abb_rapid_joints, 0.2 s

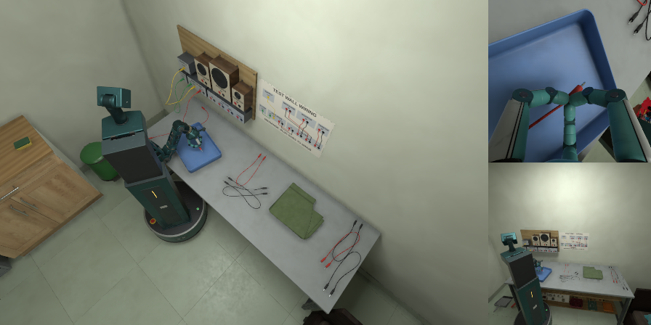R joints 69 10 137 -3 -110 139, 136 -342 78, -40 -21 -89, -74 64 18, 4, tips 0 -10 137, 8 4 134, -10 6 137. Torso joints 555. Base. Camera -979 -355 1620, 50 -14 -86, -29 -96 0
MoveAbsJ [69.1,9.6,136.6,-2.6,-109.7,139.0], vmax, fine, tool0;
g_MoveTo 3.9;
Set_thumb [0.0,-10.3,137.0];
Set_index [7.7,4.5,134.3];
Set_middle [-10.0,5.8,136.7];
Set_torso [555.4];
Set_base [0.0,0.0,0.0];

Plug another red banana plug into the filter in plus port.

MoveAbsJ [78.7,11.9,137.9,17.8,-109.6,134.0], vmax, fine, tool0;
g_MoveTo 0.0;
Set_thumb [0.0,-2.9,131.8];
Set_index [1.2,1.0,130.2];
Set_middle [-0.4,0.2,129.1];
